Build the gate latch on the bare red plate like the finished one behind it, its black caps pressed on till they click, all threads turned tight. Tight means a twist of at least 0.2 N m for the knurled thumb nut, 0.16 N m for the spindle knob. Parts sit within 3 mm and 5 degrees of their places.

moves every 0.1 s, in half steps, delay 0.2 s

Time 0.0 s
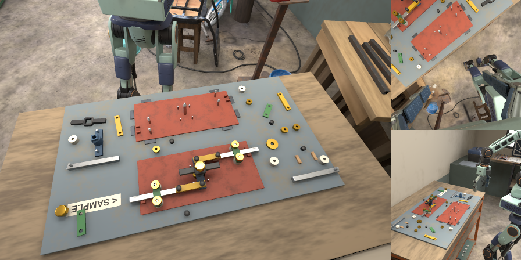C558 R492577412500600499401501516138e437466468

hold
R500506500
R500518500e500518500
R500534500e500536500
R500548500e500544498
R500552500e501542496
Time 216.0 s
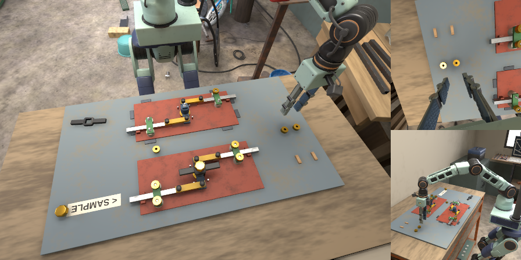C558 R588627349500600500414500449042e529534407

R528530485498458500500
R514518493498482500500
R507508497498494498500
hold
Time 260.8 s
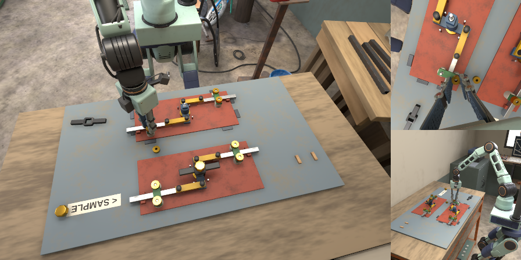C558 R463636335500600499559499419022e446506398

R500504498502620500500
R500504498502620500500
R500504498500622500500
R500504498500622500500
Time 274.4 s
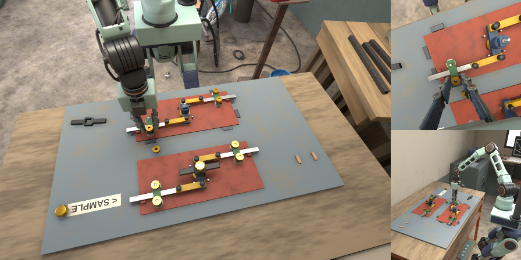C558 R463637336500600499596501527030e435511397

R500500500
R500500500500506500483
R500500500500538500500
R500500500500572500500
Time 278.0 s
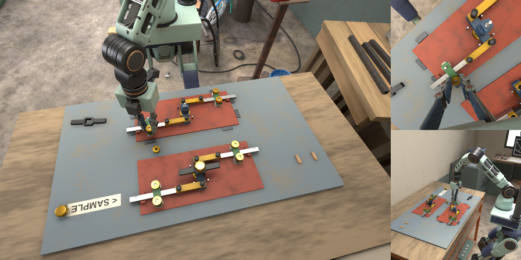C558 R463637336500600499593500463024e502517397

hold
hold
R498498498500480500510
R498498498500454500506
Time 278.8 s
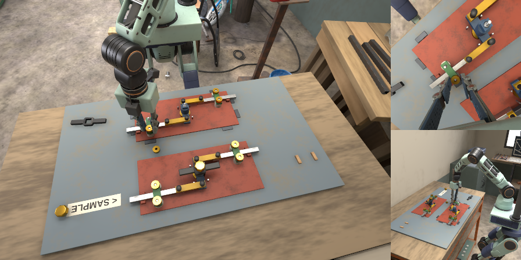C558 R463637336500600499600500503030e498514397

R500500500500382500500
R500500500500382500500
R500500500500382500500
R500500500500382500500
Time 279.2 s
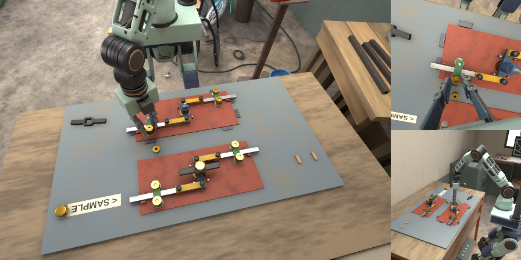C558 R463637335500600500560500580030e489510397

R500500500500382500500
R500500500500384500500
R500500500500384500500
R500500500500382498500
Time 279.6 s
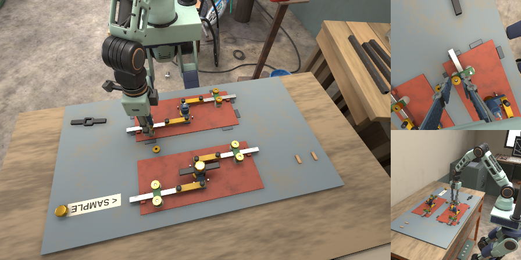C558 R463637335499600499475501597030e480507398

R500500498500382498500
R500500498500380500500
R500500500500382500500
R500500502500382500500
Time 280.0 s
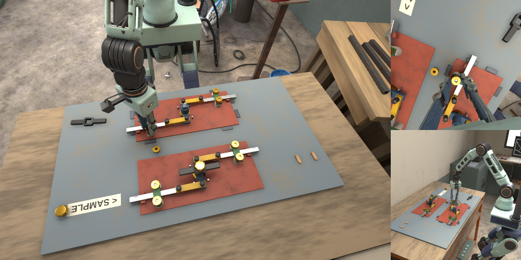C558 R463637335500600499409500542030e472505397

R500500500500382500500
R502500500500382500500
R502500500500382500500
R502500500500382500500
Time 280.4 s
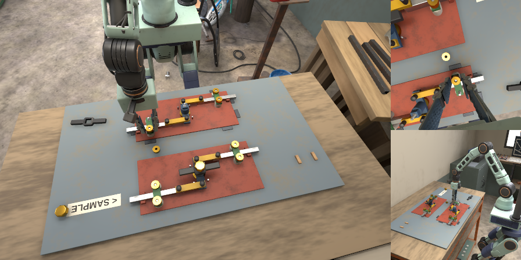C558 R463637335500600499410499457030e464505398

R500500500500382500500
R500502502500382500500e469504500
R500502502500384500500
R502500502502392500500
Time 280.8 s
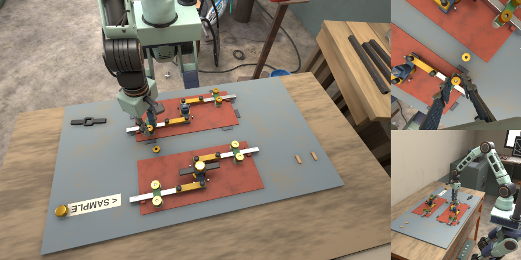C558 R463637335500600499488499401030e456505398

R500500502502430500500
R500500500
hold
hold
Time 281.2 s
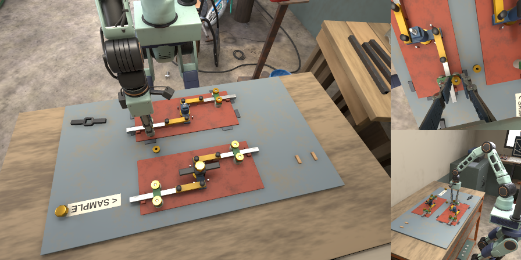C558 R463637335499600500529500404030e452506397

R500500500500520500479
R500500498500544500500
R500500498498576500500
R500500500500604500500
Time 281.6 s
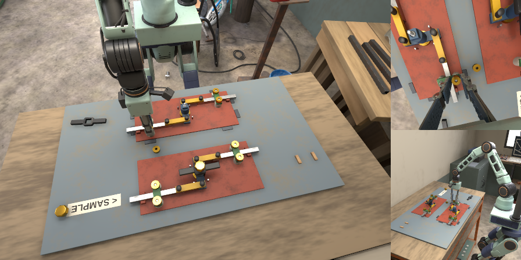C558 R464637335500600500514500401025e453506397

R500500500500618500500
R500500500500618500500
R498500500500618500500
R498500500500618500500
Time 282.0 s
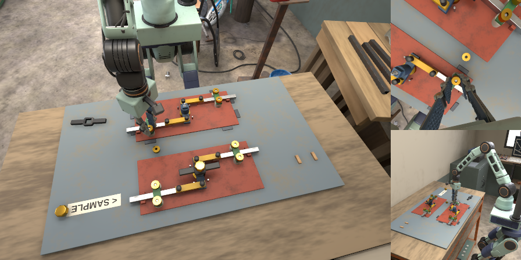C558 R463637335500600499436499423024e460505398

R498500500500620500500
R500500500502618500500
R500500500502618500500
R500500500500620500500
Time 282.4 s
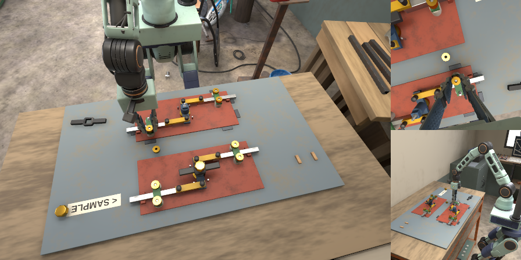C558 R463637335500600499400500500024e468505397

R500500500500618500500
R500500500500618500500
R500500500500618500500
R500500500500618502500
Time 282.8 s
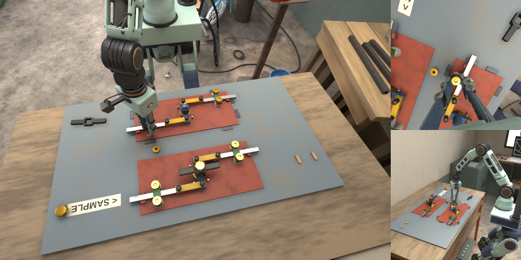C558 R463637335500600499446501584024e476506397

R500500500500620502500
R500500500500620500500
R500498500500620500500
R500498500500618500500
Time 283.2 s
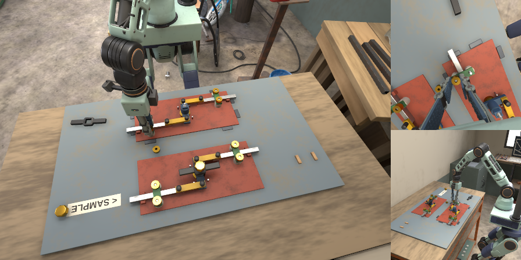C558 R463638335500600499522501598024e485508397

R500498498500618500500
R500498498500612500500
R500498498500568500500
R500498500500526500500
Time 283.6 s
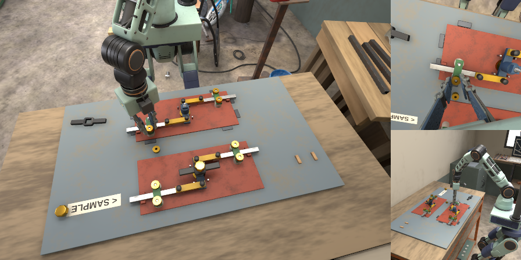C558 R463638336500600499588500548024e494512397

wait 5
R498498502
hold
hold
R500498502500534500500
R500496502500564500500
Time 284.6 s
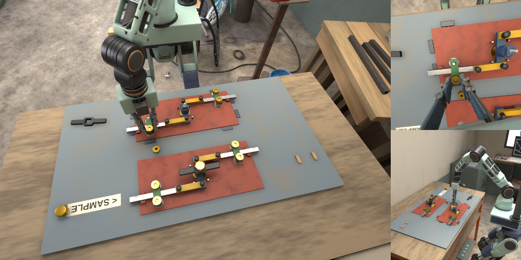C558 R463638335500600499593500537023e495512397

R500496500500550500500
hold
hold
hold
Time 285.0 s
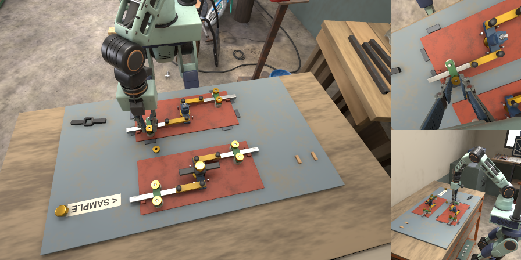C558 R463638336500600499600500508022e498514397

hold
R500498500500538500500
R500498498500566500500
R500498498500550500500
R500498500500520500500
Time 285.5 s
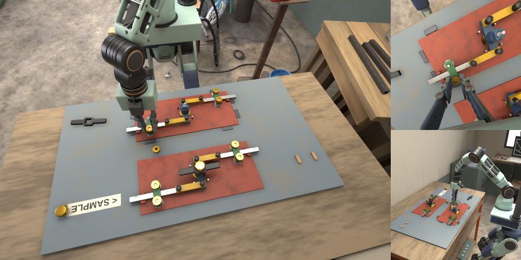C558 R463638336500600499600499491023e500515397

hold
hold
R500498502502502500510
R500498502502502500506
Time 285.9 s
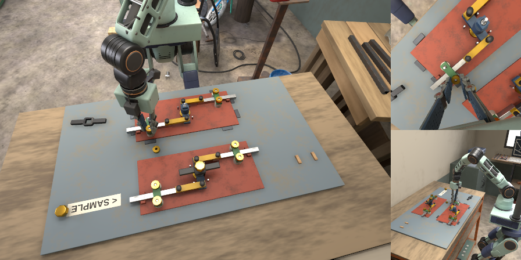C558 R463637335500600499597499476023e501516397

hold
hold
hold
hold
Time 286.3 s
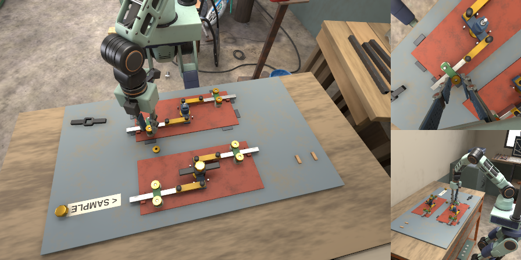C558 R463637336500600500597500476030e501516397

hold
hold
R500502498
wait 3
R500478500500494500500
R502458498500480500503
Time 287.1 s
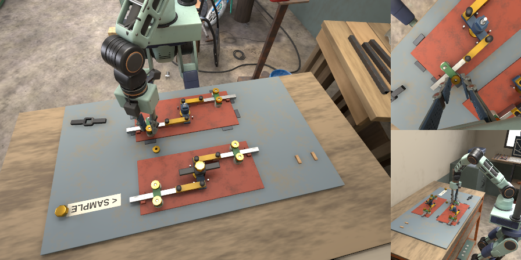C558 R463638335500600500597500476030e501516397

R504458491498446500500e488478516
R507474485500414500500e478480508
R508484483500398500500e469482502
R506490483500396500504e467486499
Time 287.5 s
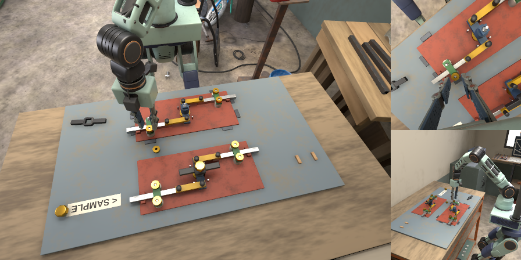C558 R464630334500600499600500503033e498512400

R508494483500396500500
R508496481500396500500
R508496481500394500500
R506498483500396500504
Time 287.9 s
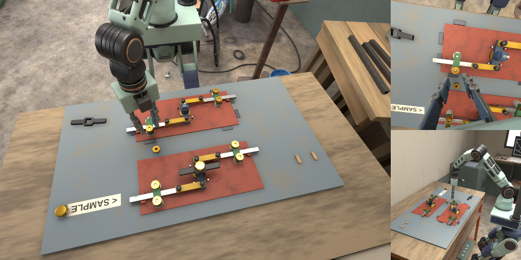C558 R466628330500600500568500573037e491509399

R506502483500396500500
R508502483498396500500
R508502483498396500500
R508502483500396498500
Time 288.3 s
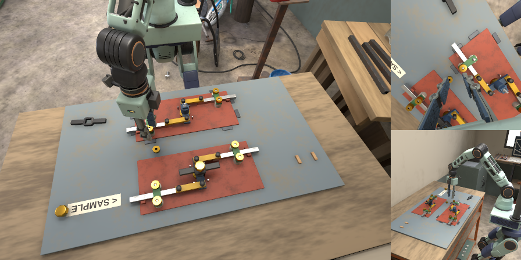C558 R467628326499600500497500600041e485508397

R508506483500394500500
R508508483500396500500
R508508483500396500500
R506512483500400500500
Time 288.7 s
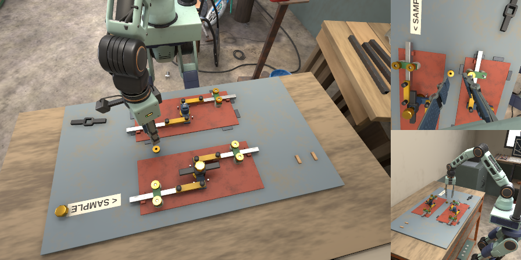C558 R469629323500600499426500568041e478509395

R505520487500418500500
R504524491500440500500
R503518495500466498500
hold
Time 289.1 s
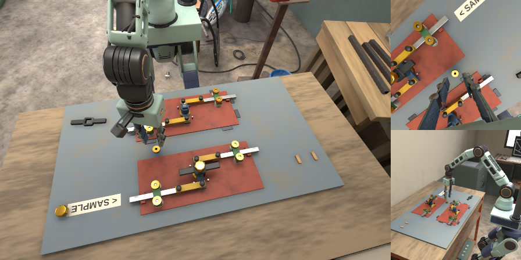C558 R470632320499600499400499508041e473512391

hold
hold
hold
R500526502
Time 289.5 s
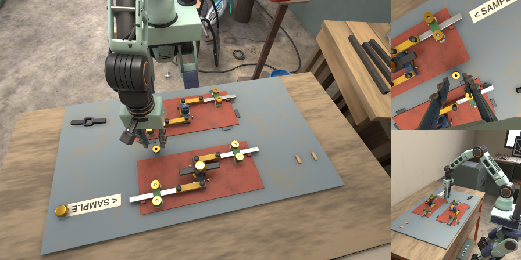C558 R470634319500600499400500498041e473512390

R498548502500500502500
R498550500
R500532500
R500516500498502500500
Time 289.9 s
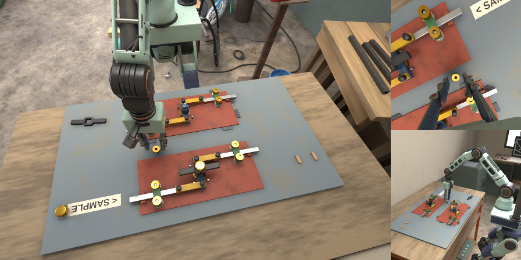C558 R470642319499600500400499498041e473516387

R500506500
hold
hold
R500500500500500500471
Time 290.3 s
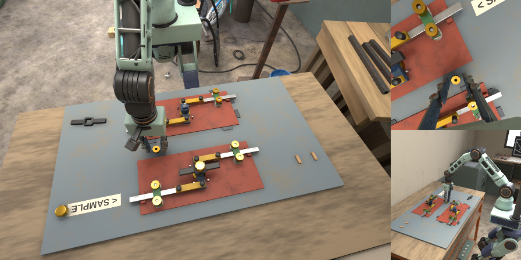C558 R470644319500600499400500499041e473516387

hold
hold
hold
hold
hold
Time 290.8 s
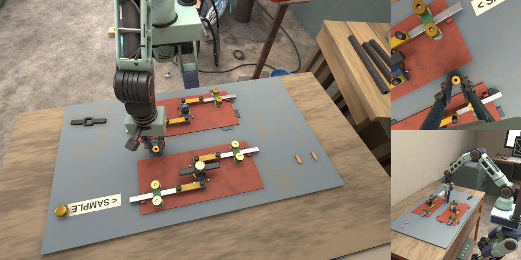C558 R470644319500600499400500499023e473516387

hold
hold
R499476504500488500500
R498454508500472500500
R495444515500442500500
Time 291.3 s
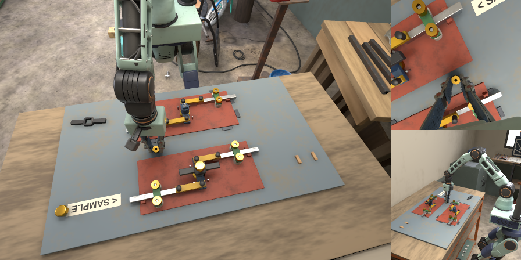C558 R470643319500600499400500498022e473515388

R491452523502414500500
R490462529502402500500
R490472529502398500500
R490480529500396500500
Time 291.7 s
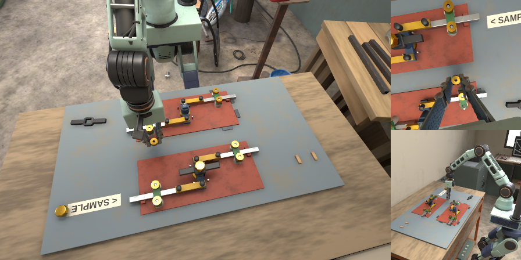C558 R469632323499600499413499450022e467508394

R490484529500396500500
R492488529502398500500
R492492529502396500500
R490494529502396500500
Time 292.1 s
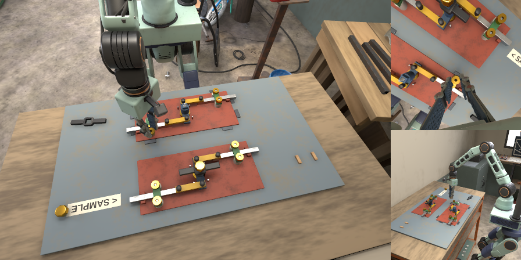C558 R466628330500600498473498404022e459503400

R490496529500396500500
R490498529500396498500
R490500529502396498500
R490502529502396500500
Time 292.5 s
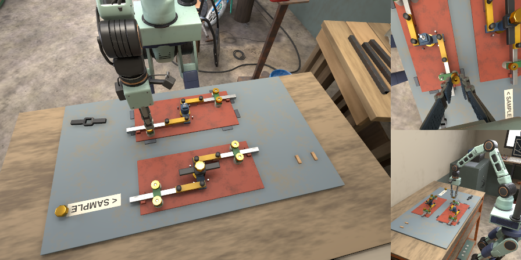C558 R464627336500600499548499412022e452501404

R492504529500396500500e476494516
R490508529500396500500
R490514529500400500500e461504510
R491522523500420500500e449514502
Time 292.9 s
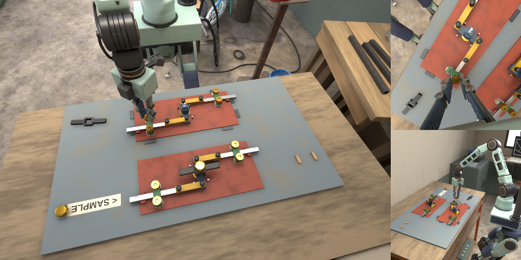C558 R462628343500600499598500482022e446500407

R495526515500444498500e448522493
R498518508500470498500e463518492
R500506502500490500500e478510497
Re486506499
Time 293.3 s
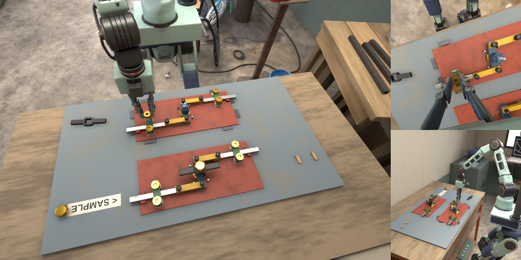C558 R461632346500600499597500525022e436503407

hold
hold
hold
R500504500e491508496
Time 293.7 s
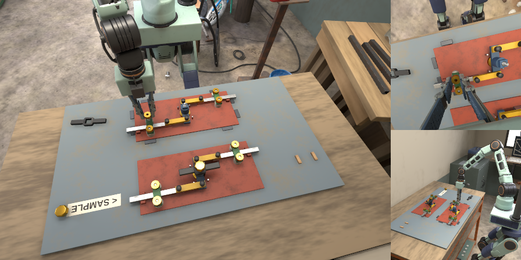C558 R461633346500600499596500527022e434504407

R498508498e485512495
R498512498e485512493
R500512500e487512493
R500512500e491508492
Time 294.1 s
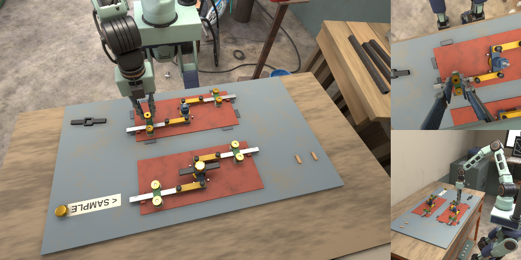C558 R461634346500600499596500526022e432506406

R500510500e497506493
R500506500e499502496
hold
hold
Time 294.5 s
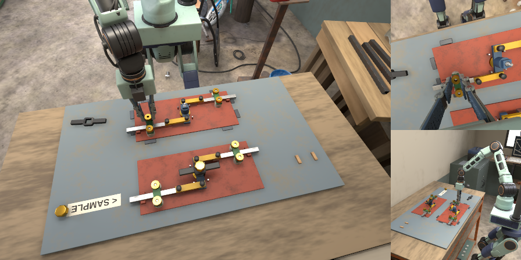C558 R461636346500600499596500526022e430507405

hold
R500504500500536500500
R500506500500574500500
R500506500500600502500
